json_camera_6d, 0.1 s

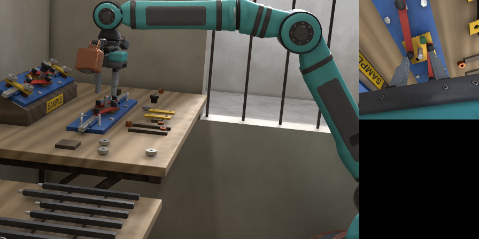R -221 -88 1793, -7 97 25, 95 14 -27, 40. Camera 447, 7 -97 -24
{"arm": {"position": [-0.221, -0.088, 1.793], "rotation": [0.296, -0.216, 0.930, 0.952, 0.139, -0.271], "gripper": 0.040}}

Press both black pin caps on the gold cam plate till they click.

{"arm": {"position": [-0.220, -0.070, 1.798], "rotation": [0.170, -0.232, 0.958, 0.983, 0.109, -0.148], "gripper": 0.040}}
